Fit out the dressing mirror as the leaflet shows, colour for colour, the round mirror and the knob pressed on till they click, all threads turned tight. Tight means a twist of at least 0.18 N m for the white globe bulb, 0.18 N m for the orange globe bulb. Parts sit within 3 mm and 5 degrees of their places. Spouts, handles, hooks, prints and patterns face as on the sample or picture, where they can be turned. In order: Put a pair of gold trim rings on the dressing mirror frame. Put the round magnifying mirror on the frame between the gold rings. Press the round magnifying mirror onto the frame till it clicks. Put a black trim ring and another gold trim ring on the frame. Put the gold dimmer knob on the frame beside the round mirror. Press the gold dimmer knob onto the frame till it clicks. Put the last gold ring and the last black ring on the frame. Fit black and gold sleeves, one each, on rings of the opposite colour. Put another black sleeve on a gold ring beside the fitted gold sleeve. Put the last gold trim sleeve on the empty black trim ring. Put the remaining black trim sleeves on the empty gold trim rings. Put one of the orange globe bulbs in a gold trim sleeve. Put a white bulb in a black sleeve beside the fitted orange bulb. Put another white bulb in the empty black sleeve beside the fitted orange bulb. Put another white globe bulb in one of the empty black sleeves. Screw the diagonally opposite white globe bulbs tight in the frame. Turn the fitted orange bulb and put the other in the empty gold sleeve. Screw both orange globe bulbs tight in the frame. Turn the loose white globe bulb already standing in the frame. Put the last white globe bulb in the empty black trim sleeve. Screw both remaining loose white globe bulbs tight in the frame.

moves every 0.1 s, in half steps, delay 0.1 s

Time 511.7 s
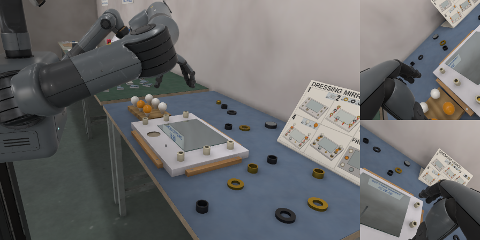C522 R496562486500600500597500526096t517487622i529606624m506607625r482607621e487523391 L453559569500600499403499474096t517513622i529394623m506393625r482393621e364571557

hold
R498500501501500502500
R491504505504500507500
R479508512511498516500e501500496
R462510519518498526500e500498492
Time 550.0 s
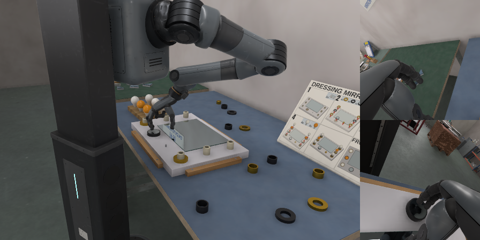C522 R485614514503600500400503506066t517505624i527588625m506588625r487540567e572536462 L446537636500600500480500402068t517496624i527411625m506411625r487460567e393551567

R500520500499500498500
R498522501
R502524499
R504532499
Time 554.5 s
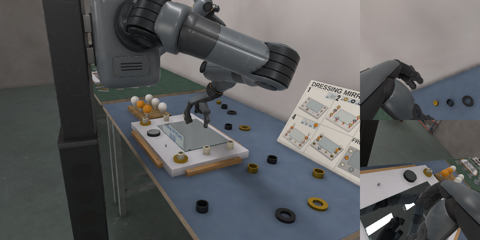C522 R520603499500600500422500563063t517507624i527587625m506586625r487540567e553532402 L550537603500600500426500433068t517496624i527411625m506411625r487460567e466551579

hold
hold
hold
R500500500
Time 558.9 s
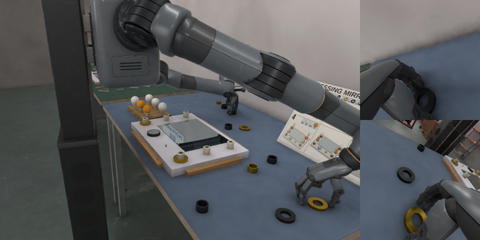C522 R600627410500600501404500526057t517510624i527585625m506582625r487540567e550537398 L574628603499600500459500409054t517491624i527420625m506420625r487460567e478567556

Rt500504500i500497500m500495500 Li500505500m500505500
Rt500504500i500497500m500495500 Lt500495500i500505500m500505500
Rt500504500i500497500m500495500 Li500505500m500505500
Rt500505500i500497500m500495500 Lt500494500i500505500m500505500
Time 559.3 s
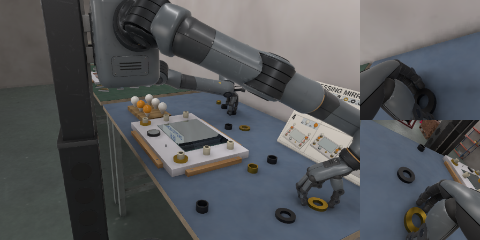C522 R601627410500600501404500526052t517512624i527584625m506576625r487540567e550537398 L574628603499600500459500409047t517490624i526426625m506426625r487460567e478567556

Ri500496500m500495500 Lt500498500i500501500m500501500
Rt500501500m500499500 L500506500t500493500i500502500m500502499r500500499
Rt500499500i500496500 Lt501487499i500504499m500504498r500500497
Ri500495500 Lt501484499i500506499m500506498
R500502500 L500504500r500500497
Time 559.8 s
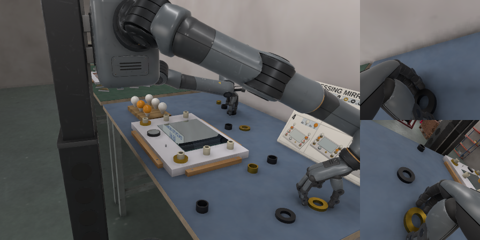C522 R600627410500600501404500526050t517512624i527581625m506575625r487540567e550537398 L574628603499600500459500409045t517489624i526427625m506428624r487460565e478567556

R502490499i500495500 L501492502t501484499i499507499m500506499r500500497
R501474504t500501500i499494500e502474472 L498476501r500500497
R487460527500498500500i499494500 L488452495t501485498m500507498r500500497
R468456549i499493500 L471438487500498500500r500500497
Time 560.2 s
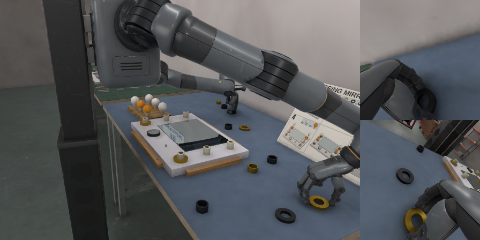C522 R601624411500600501403500526048t517511624i526575625m506575625r487540567e550532392 L574624603499600500459500409044t517488624i526427625m506427625r487460561e475568557

R451464568500496500500t500506500i500497499m500497499 L447444474499496498500
R444472582t501512499i500496499m500495499r500500497 L425460463500496500500r500499498e420524504
R444478589501496502500t501517498i500494498m500494498e501484489 L415474458500496500500e414522498
R445480593t501515498r500500497e504486501 L412484454500496500500e412520490
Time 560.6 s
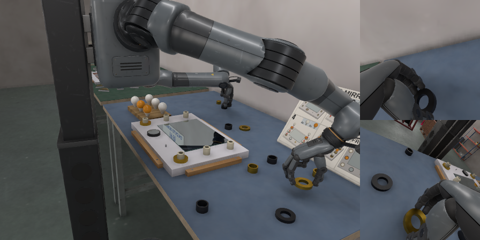C522 R590616426500600500403500524045t517512624i526574625m506573624r487540565e549527385 L561613597500600501462501408044t517488624i526427625m506428625r487459558e460572558

R445482591500496500500t501515498i499491498m500493498r500500497e507494509 L410490455498496501500r500499499
R443482591r500500497e505500511 L410490455499496502500
R444482589502496501500r500500497e507500519 L410490453501496502500
R446482588502496501500e512500528 L410490453500496500500
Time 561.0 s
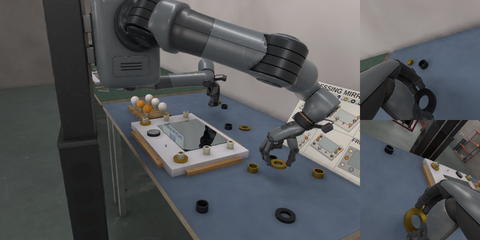C522 R578612447500600500402500521044t516513623i526574625m506573624r487540561e550526388 L542611587500600501464501407044t517488624i526427625m506428625r487458557e440575554

R445480591500496500500r500501497 L410492453498494501500
R445482591500496500500 L412492454
R445482591500496500500 L412492454498496501500
R446482588500496500500r500501498e511504547 L412492454500496500500e413478466
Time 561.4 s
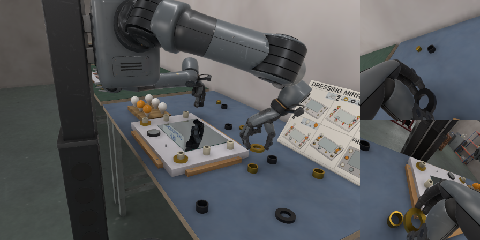C522 R566608466500600500402500518044t516513623i526574625m506573624r487541558e553528396 L522609577500600501467501406044t517488624i526427625m506428625r487458557e422574546

R446484586502496499500e510502551 L410490453500496500500e413470466
R450488581e509506552 L410490455499496502500e415464464
R460496563500498500500e504510545 L412492454499496502500e416456460
R473504543e502510535 L416492455500496500500e418448459
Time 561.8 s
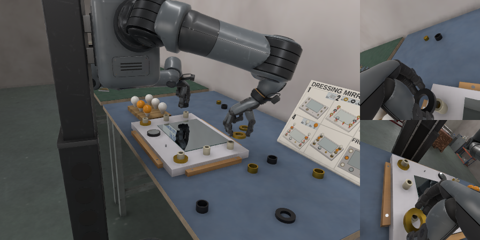C522 R554605485500600500401500515044t516513623i526574625m506573624r486542556e555529407 L503606567500600501470501405044t517488624i526427625m506428625r487458557e402565538

R486506523502498501500 L431494462500496500500e432448465
L446498470498496501500e448454471
L451500474e459472422
L454504478500498500500e467480385
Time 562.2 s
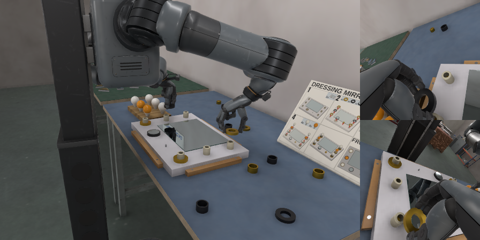C522 R552606489499600500401499514044t516513623i526574625m506573624r486542556e555530409 L488605559501600500473501404044t517488624i526427625m506428625r487458557e389556527

L462506482e478478402
R499498498 L476506488e489482447
L491504496501498502500e497494482
Le501500498
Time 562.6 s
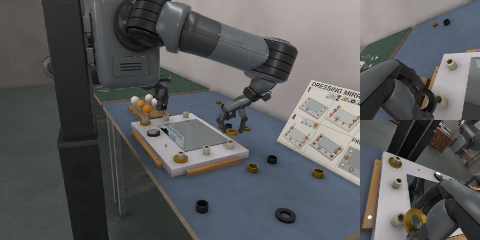C522 R551606489499600501401499514044t516513623i526574625m506573624r486542556e555530409 L481607556500600501474501404044t517488624i526427625m506428625r487458557e386552513

L502500501500500500500
hold
R499500498
R497506488 L510508499
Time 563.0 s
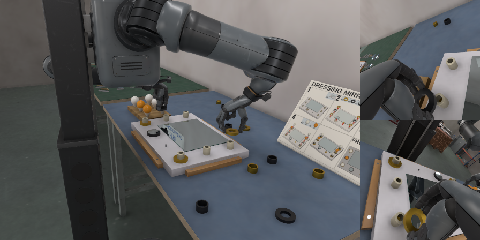C522 R552606489499600500401499514044t516513623i526574625m506573624r486542556e555529409 L481607556500600501474501403044t517488624i526427625m506428625r487458557e386552513

R493516477 L523520500
R492522473502500499500 L527526501
R493520475 L525524499498500501500
R496518485 L514518498
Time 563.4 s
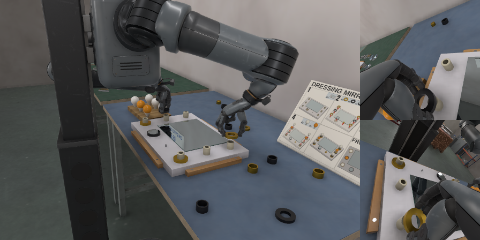C522 R550609485500600501401499514044t516513623i526574625m506573624r486542556e554531404 L486611556500600500474500403044t517488624i526427625m506428625r487458557e391558514

R499514496 L504514499
R500512500 L500514500
R498514501 L499514502
R500518500 L500516500
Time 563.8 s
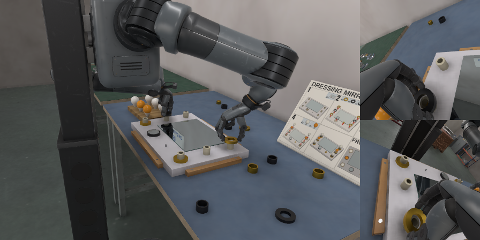C522 R550613483500600501401499514044t516513623i526574625m506573624r486542556e553532405 L487614555500600500474500403044t517488624i526427625m506428625r487458557e392559514

R500520500 L500520500
R499520498 L500522500
R500522500t502515499r500501500 L500522500
R500518500 L499518498
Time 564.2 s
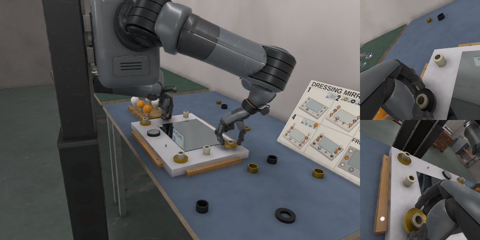C522 R550617483499600501401499514044t516513623i526574625m506573624r486542556e553535406 L487619556500600500474500403044t517488624i526427625m506428625r487458557e392560514

R500512500 L500512500
R500506500 L500506500
L500502500
hold
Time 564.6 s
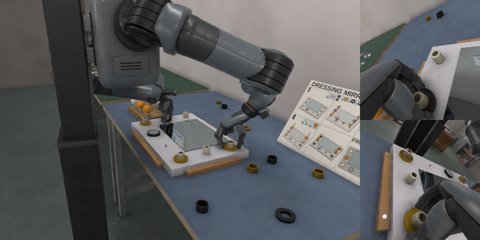C522 R550619483500600501401499514044t517513624i526574625m506573624r486543556e552536406 L487621556500600500474500403044t517488624i526427625m506428624r487458557e392560514

hold
Rt501509499i500495499m500496499 Lt501491499i500505499m500504499
R500498500t500502500i500499500m500499500 L500500500t500498500i500501500m500501500
Rt500499500i500501500m500501500 Lt500501500i500499500m500499500
Rt500499500i500502500m500502500 L500498500t500501500i500498500m500498500
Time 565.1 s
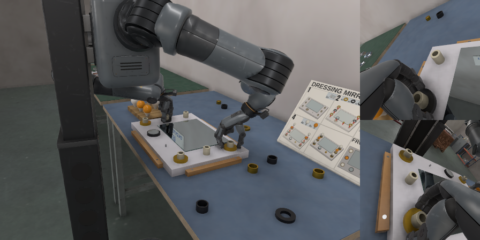C522 R550619483500600501401499514047t517511624i526575625m506574624r486543556e552536406 L487621556500600500474500403047t516490624i526427625m506427625r487458557e392560514

Rt500498500i500502500m500502500 Lt500501500i500497500m500498500
R500498500t500498500i500503500m500503500 Lt500502500i500497500m500497500
R500496500t500494500i501509500m500509500r500499503 L500496500t500506500i501490500m500490500r500501503
R500492500t500492500i501512500m500513500r500498506 L500492500t500506500i501489500m500488500r500501505
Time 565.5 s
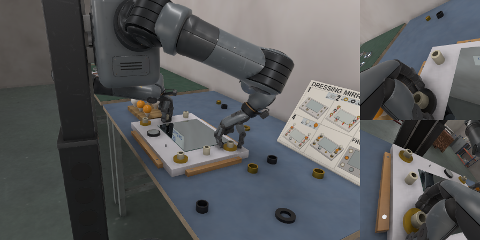C522 R550619483500600501401499514055t517508624i527580625m506579624r486543557e552535406 L487620556500600500474500403055t516493624i526421625m506422625r487458558e392560514

R500478500t500495500r500497507 L498476501t500502500r500501505e493496506
R501462498500504500500t500499500r500499506 L501458504t500499500r500501506e496498509
R505450490500520500500r500500504e506468463 L519446524e513516517
R512442482500538500500e500460442 L538446545502502499500r500500503e536536531
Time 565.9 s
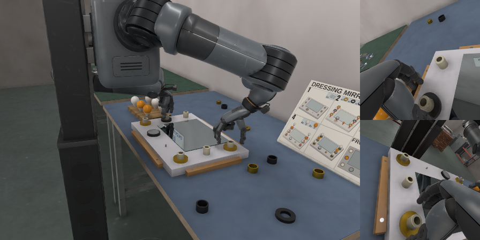C522 R550611482500600501402500520068t517504624i527588625m506589624r487541565e553531402 L488613558500600500474500403065t516495624i527413625m506413625r487460565e393561516

R518442476500548500500 L555464563t500499500e557552546
R520444474500550500500r500500501 L566486577502502499500r500500501
R520444474498550501500 L567500583
R519446472499550502500 L567506583502502499500
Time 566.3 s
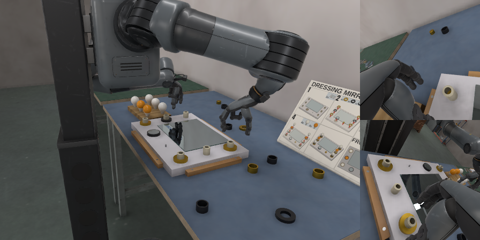C522 R554598477501600501416500555068t517504624i527589625m506589624r487541566e551523386 L502608573500600500472500404064t517494624i527413625m506413625r487460567e407572527

R520444469501550502500 L568506585502504499500e574528564
R520444469500550500500 L568506585e573518565
R520446469498548501500 L567506581502502499500e573512558
R521446471500548500500 L569508582502502499500e574506556
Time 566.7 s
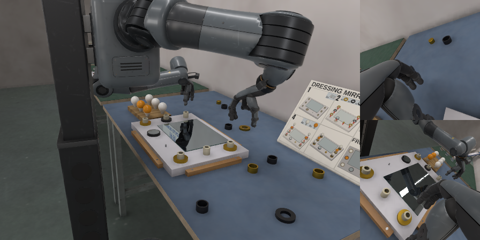C522 R559586470501600500443500582068t517504624i527589625m506589624r487541567e544513373 L517609592500600500470500404064t517494624i527413625m506413625r487460567e424577540

R518454474501542502500 L569508582502502499500
R515464479501534502500 L568508585502502499500
R509480489500518500500 L568508585502502499500
R501494498 L567508583504504499500
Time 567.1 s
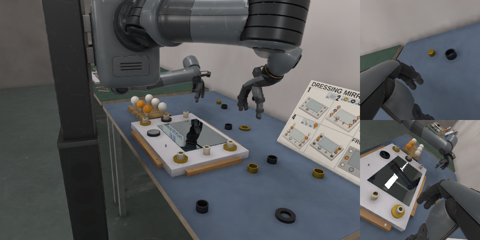C522 R562578466500600501465500594068t517504624i527589625m506589624r487541567e539507366 L532611610500600500469500405064t517494624i527413625m506413625r487460567e441576551

R500500500498500501500 L570510584
L569510582502502499500
R500500500500500500500 L567508583502502499500
L567510581
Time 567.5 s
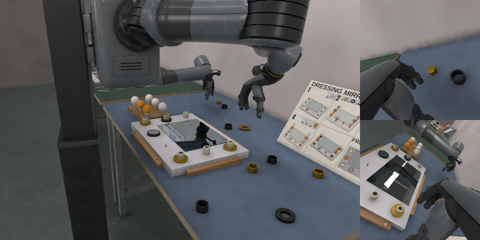C522 R562578466500600500465500594068t517504624i527589625m506589624r487541567e539507366 L547613628500600501467501405064t517494624i527413625m506413625r487460567e460570560

L564512579504502499500
L561516574504504499500
L546520560
L530520539
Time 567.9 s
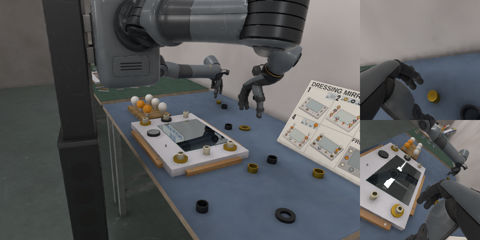C522 R562578466500600500465500594068t517504624i527589625m506589624r487541567e539507366 L561616644501600501466501406064t517494624i527413625m506413625r487460567e479559566

L514514519
hold
hold
hold
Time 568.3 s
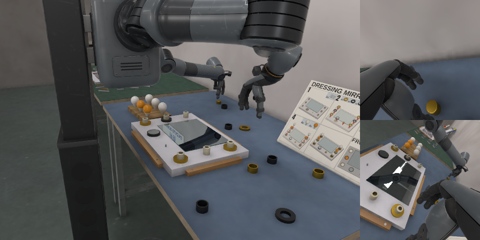C522 R562578466500600500465500594068t517504624i527589625m506589624r487541567e539507366 L562617646501600502466502406064t517494624i527413625m506413625r487460567e484556566

hold
hold
L501516498t500495500i500504500m500505500
L501530498498500501500
